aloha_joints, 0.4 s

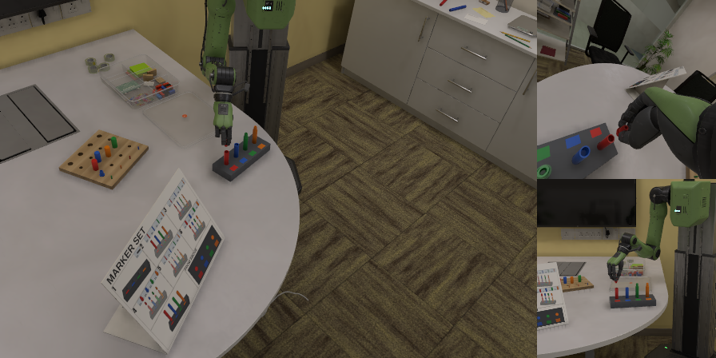R joints -2 7 122 -80 10, 467 -197 148, 7 -2 -100, 99 -13 7, 4, tips 15 35 124, 24 55 126, 7 53 125, -10 42 56. Torso joints 764. Base. Camera 1752 -348 1247, -69 17 -70, 16 98 8
[-0.034, 0.123, 2.133, -1.390, 0.179, 0.04, 0.015, 0.035, 0.124, 0.024, 0.055, 0.126, 0.007, 0.053, 0.125, -0.010, 0.042, 0.056, 0.764, 0.000, 0.000, 0.000]

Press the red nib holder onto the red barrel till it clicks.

[-0.043, 0.109, 2.107, -1.357, 0.169, 0.00, 0.016, 0.046, 0.121, 0.022, 0.049, 0.123, 0.006, 0.049, 0.123, -0.010, 0.042, 0.056, 0.764, 0.000, 0.000, 0.000]
